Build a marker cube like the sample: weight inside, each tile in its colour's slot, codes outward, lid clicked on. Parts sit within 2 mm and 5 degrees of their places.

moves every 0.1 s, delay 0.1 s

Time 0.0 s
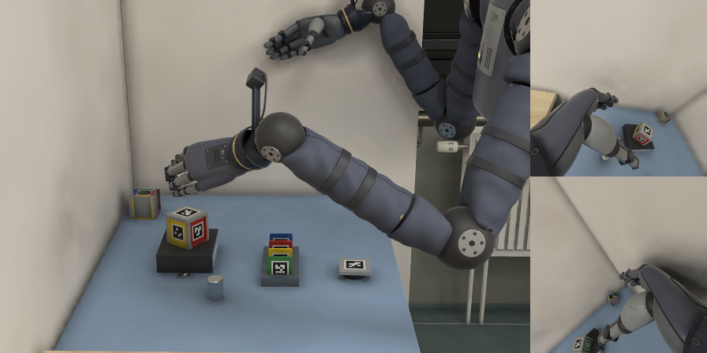C519 R512580694432547444439505579096t515488623i521606624m504606625r487607622l472604602e607622696 L476605572493552585599492513096t515512623i521394624m504394625r487393622l472396602e573619527

hold
B500500505
B500500518
L500500499 B500500536
R499499498 B500500551
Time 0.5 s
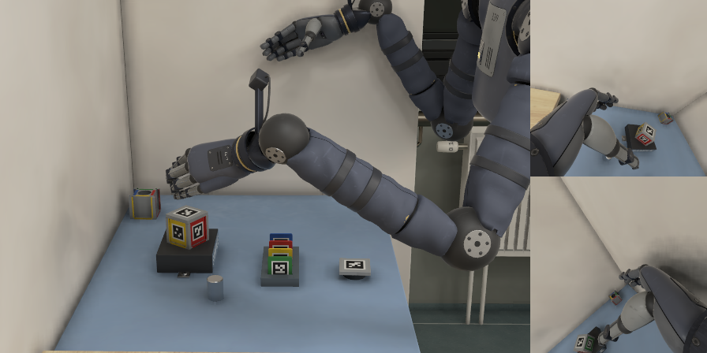C519 R509580691434547441436505577096t515488623i521606624m504606625r487607622l472604602e606622696 L478605568491552585598492516096t515512623i521394624m504394625r487393622l472396602e575619526

R499499496 L500500496 B500500562
L501500497 B500500567
B500500567
B500500561
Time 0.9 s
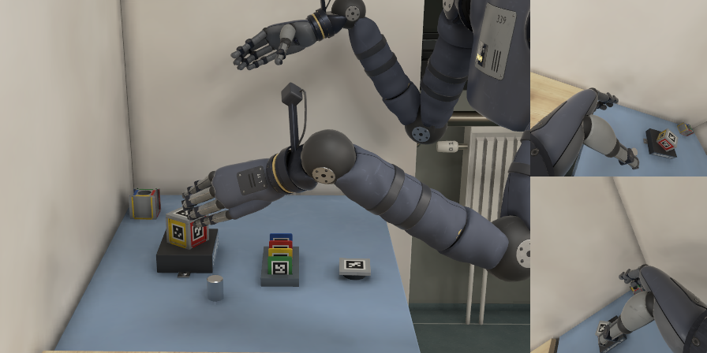C519 R495580666446547431423505564096t515488623i521606624m504606625r487607622l472604602e590622690 L487605540475552582594492533096t515512623i521394624m504394625r487393622l472396602e589619517

B500500550
B500500535
R500500502 L499500502 B500500518
hold
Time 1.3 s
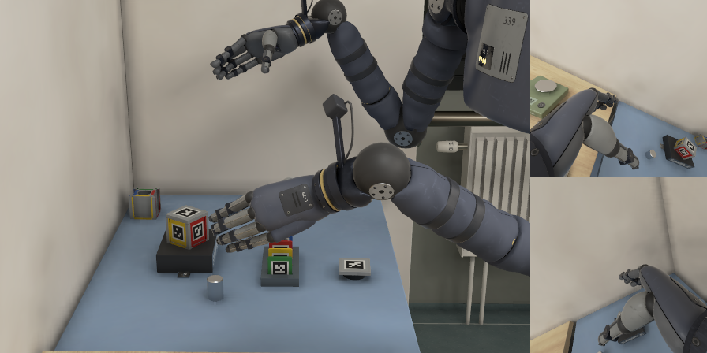C519 R488579647455547424415505553096t515488623i521606624m504606625r487607622l472604602e577622683 L497605521464552578588492546096t515512623i521394624m504394625r487393622l472396602e603619512

R500501503 L499499503
hold
L500500500
hold
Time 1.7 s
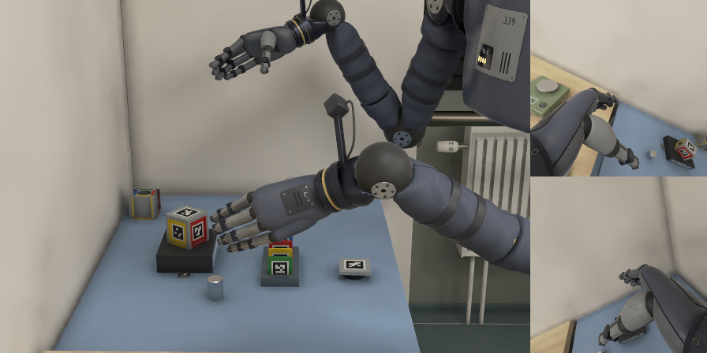C519 R488580648455547424415505553096t515488623i521606624m504606625r487607622l472604602e577622683 L497605522465552578588492546096t515512623i521394624m504394625r487393622l472396602e603619512

hold
hold
hold
hold
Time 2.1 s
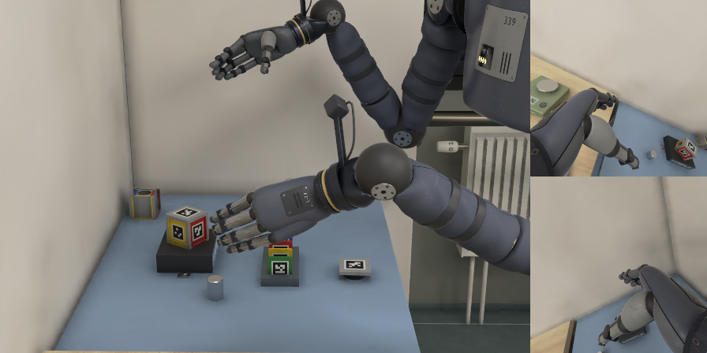C519 R488580648455547424415505553096t515488623i521606624m504606625r487607622l472604602e577622683 L497605522465552578589492546096t515512623i521394624m504394625r487393622l472396602e603619512

Rr500497501
Ri501500500m501500500r500476499l501488505
Ri502500500m502500500r501442481l505457504
Ri502500500r502440455l507437480
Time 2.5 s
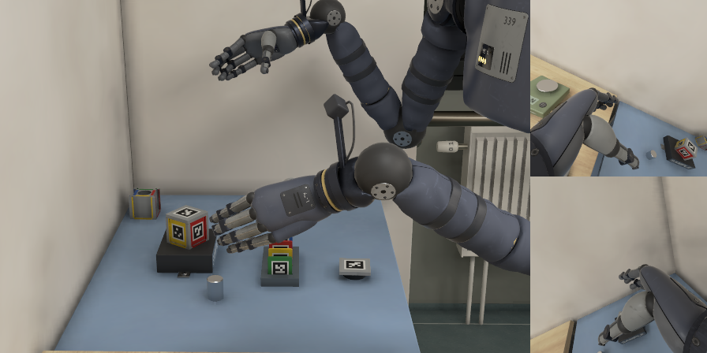C519 R488580648455547424415505553096t515488623i522605624m505606625r487577620l474588608e577622683 L497605522465552578589492546096t515512623i521394624m504394625r487393622l472396602e603619512

Rr502462451l505450456
Rl503478458
Rr501499489
Rr501500497l500502493
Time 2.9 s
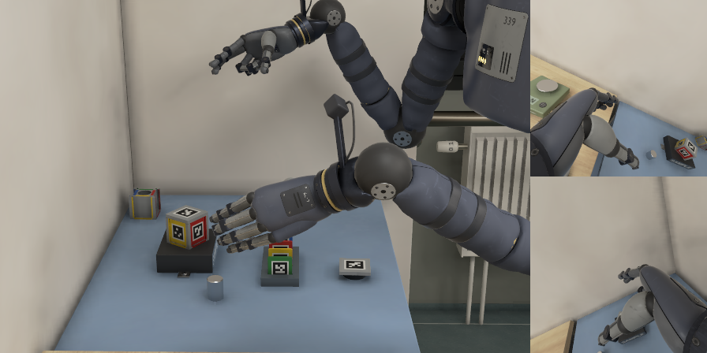C519 R488580648455547424415505553096t515488623i523606624m506606625r490539571l479538564e577622683 L497605522465552578589492546096t515512623i521394624m504394625r487393622l472396602e603619512

R498503501500501500500t500505501i501491501m500494500r501501495l500501496
R492510506501505499500t500512501i501485501m500488500
R485520511503509499500t500512501i500486500m500488500
R478529515504512498500t500513500i500489500m500488500
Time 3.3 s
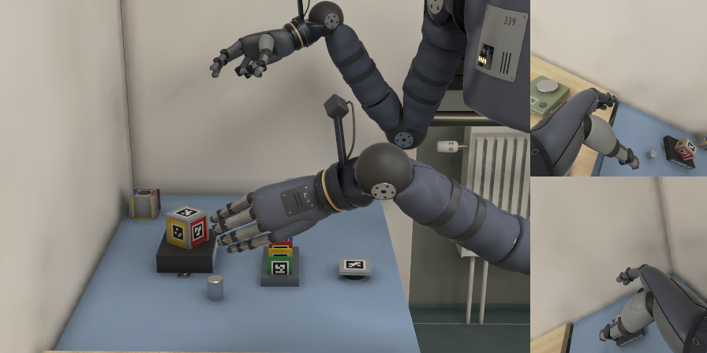C519 R484584651451549428419505558080t515498624i524591625m506596625r491540566l479539560e578623682 L497605522465552578589492546096t515512623i521394624m504394625r487393622l472396602e603619512

R473535518504515497500t500505500i500495500m500494500
R471537519504517497500t500506500i500497500m500495500
R471537520505517497500t500502500m501500500
R471537519505517497500t500508500i500497500m500497500r500500499l500500499
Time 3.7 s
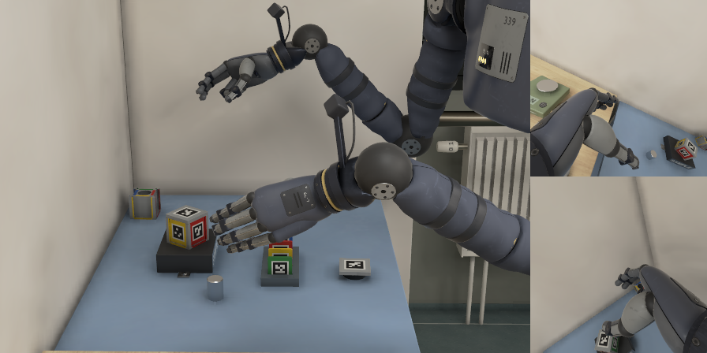C519 R472600660439555444434504575067t515506624i524586625m506589625r491540566l479539560e579626675 L497605522465552578588492546096t515512623i521394624m504394625r487393622l472396602e603619512

R471537519504517496500t500501500i500499500m500499500r499500500
R470537519503517496500t500506500i500497500m500496500r500500499e487502480
R470536519503517496500t500499500i500501500m500498500r499500500e484500481
R470537519504517496500e481496490
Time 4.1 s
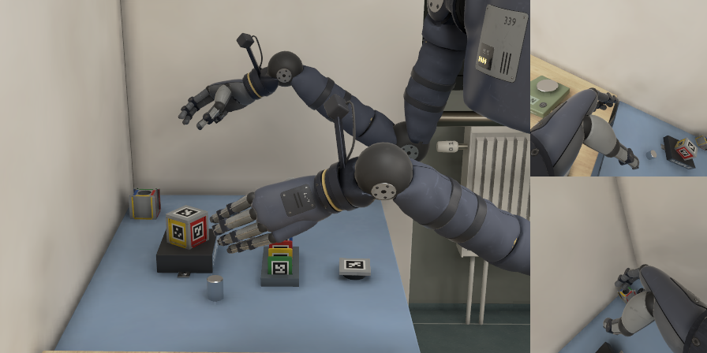C519 R461614667431561460452503587060t515510624i524584625m506586625r490540566l478539559e576626668 L497605522465552578588492546096t515512623i521394624m504394625r487393622l472396602e603619512

R470537519503517495500i500502500r500500501e478494494
R469537521503518495500e474493489
R469536521502518495500t500499500e470491483
R469536519502517495500e467487488
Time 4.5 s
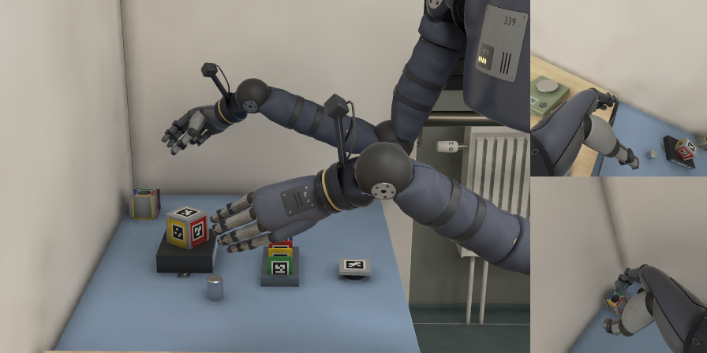C519 R446632678429568482478502597062t515508624i524585625m506586625r490540566l478539559e564623662 L497605522464552578588492546096t515512623i521394624m504394625r487393622l472396602e603619512

R469537519502517495500e463483490
R470537520502517495500e459478490
R473536517501515496500
R480531513500512497500
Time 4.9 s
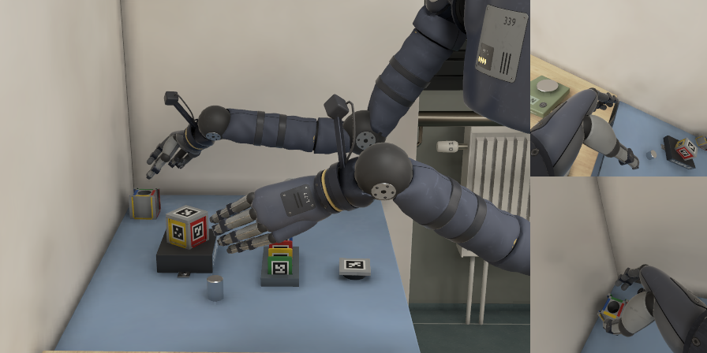C519 R434648686432573500500500600063t515508624i524586625m506586625r490540566l478539559e547615658 L497605522464552578588492546096t515512623i521394624m504394625r487393622l472396602e603619512

R488523508500508498500
R495511504
hold
R501499501
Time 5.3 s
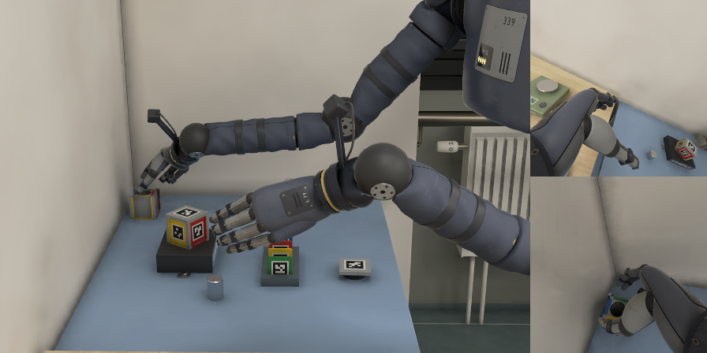C519 R431654688433574505507500600063t515508624i524586625m506586625r490540566l478539559e541610657 L496605522465552578588492546096t515512623i521394624m504394625r487393622l472396602e603619512

hold
R500502500
R500509498
R501516497
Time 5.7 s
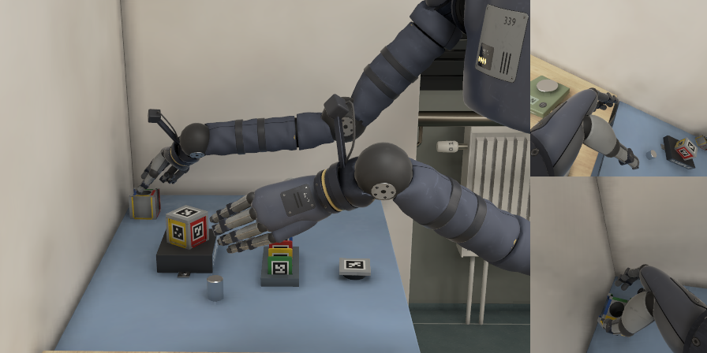C519 R431655688433574505507500600063t515508624i524586625m506586625r490540566l478539559e541610657 L497605522465552578589492546096t515512623i521394624m504394625r487393622l472396602e603619512

R501518498
R500516499t500505500i500495500m500495500
R500513500
R500510500t500505500i500495500m500495500
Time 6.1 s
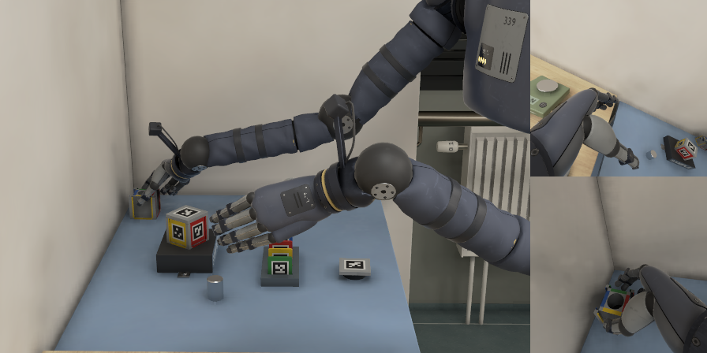C519 R431663688433574505507500600056t515511624i524582625m506582625r490540566l478539559e539608657 L497605522465552578589492546096t515512623i521394624m504394625r487393622l472396602e603619512

R501505500t500504500i500495500m500495500
Rt500504500i500495500m500495500
Rt500504500i500495500m500495500
R500500500t500504500i500495500m500495500
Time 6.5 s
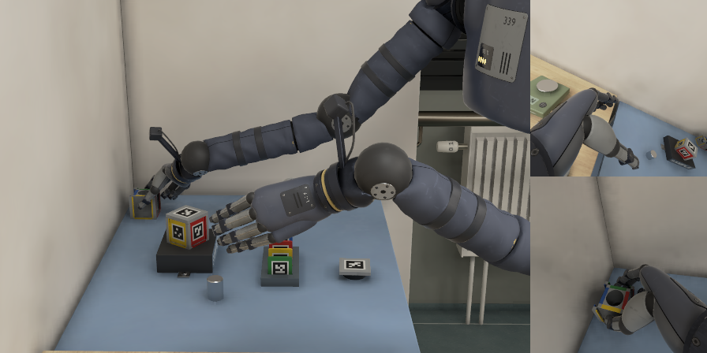C519 R431664688433574505507500600046t515515624i524576625m506577625r490540566l478539559e539608657 L497605522465552578589492546096t515512623i521394624m504394625r487393622l472396602e603619512

Rt500499500i500495500m500495500
Rt500504500i500498500m500498500r500500499
Rt501513498i499496499m500496498r500500497l501500498
Rt501522496i499494498m500493497
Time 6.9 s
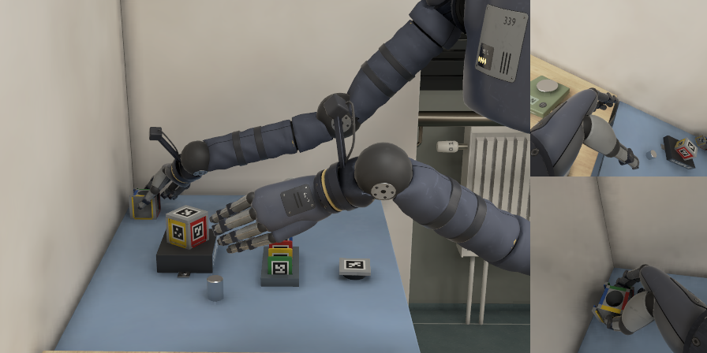C519 R431664688433574505507500600044t515516625i524574625m506574626r490540565l478539559e539608657 L497605522465552578589492546096t515512623i521394624m504394625r487393622l472396602e603619512

Rt501521496i499492498m500492497r500500497l501501497
Rt501521496i499489498m500489497r500500497
Rr500500497l501500498
Rr500500497l500500498
Rr500500497l500500498
hold
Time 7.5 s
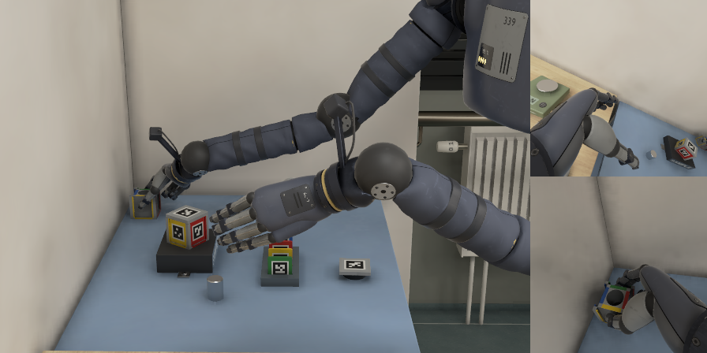C519 R431664688433574505507500600042t515517624i524574625m506574625r490540560l479540555e539608657 L497605522465552578589492546096t515512623i521394624m504394625r487393622l472396602e603619512

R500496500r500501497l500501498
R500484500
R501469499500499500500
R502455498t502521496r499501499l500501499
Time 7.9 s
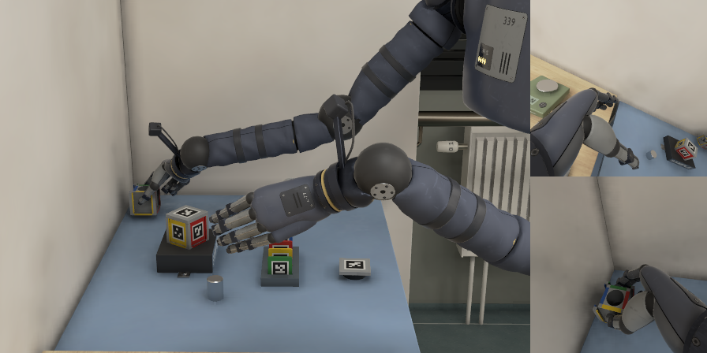C519 R431658687433574505507500600042t515517624i524574625m506574625r490541557l479541552e541610657 L496605522465552578589492546096t515512623i521394624m504394625r487393622l472396602e603619512

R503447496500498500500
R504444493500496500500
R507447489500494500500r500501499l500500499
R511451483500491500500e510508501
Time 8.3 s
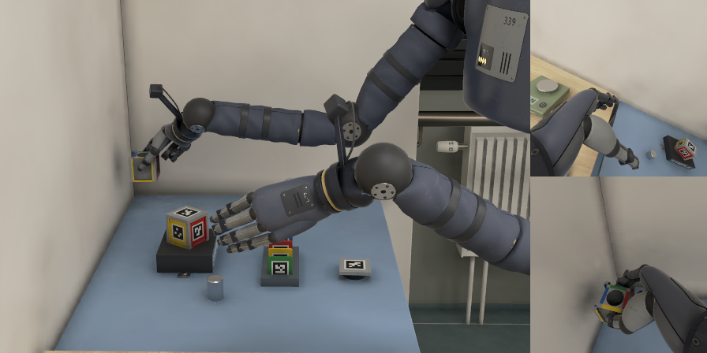C519 R432638685433574502503500600042t515517624i524574625m506574625r490542557l478542552e544612656 L497605522465552578589492546096t515512623i521394624m504394625r487393622l472396602e603619512

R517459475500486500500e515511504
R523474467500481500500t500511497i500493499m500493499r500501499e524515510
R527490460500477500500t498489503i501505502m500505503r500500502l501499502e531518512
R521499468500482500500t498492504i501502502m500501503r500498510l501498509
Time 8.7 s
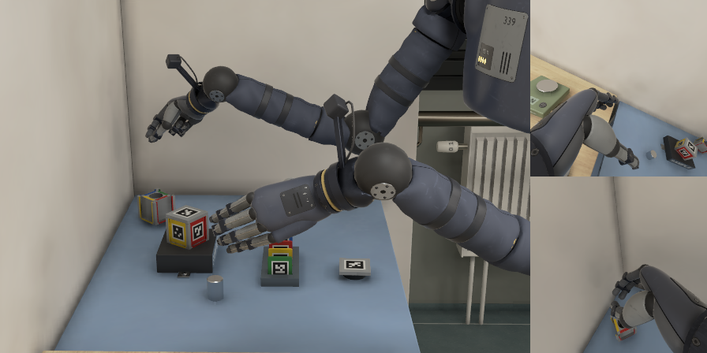C519 R442623671435574484476500597010t516538621i523562624m506563623r490543556l478541551e554619659 L497605522465552578589492546096t515512623i521394624m504394625r487393622l472396602e603619512

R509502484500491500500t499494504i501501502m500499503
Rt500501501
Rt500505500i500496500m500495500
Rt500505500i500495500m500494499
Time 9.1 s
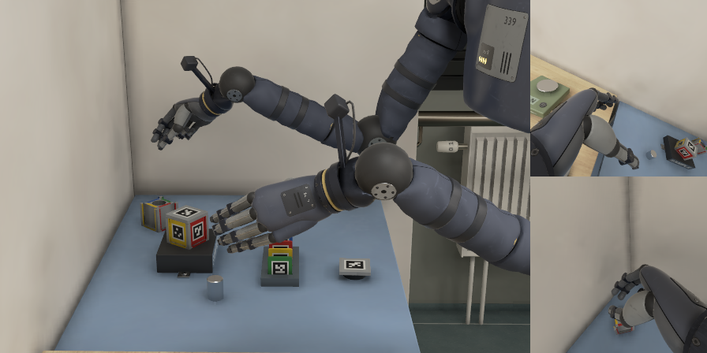C519 R444623666437575479468500595017t515532624i524564625m506563626r490540566l479539560e557621659 L497605522465552578589492546096t515512623i521394624m504394625r487393622l472396602e603619512

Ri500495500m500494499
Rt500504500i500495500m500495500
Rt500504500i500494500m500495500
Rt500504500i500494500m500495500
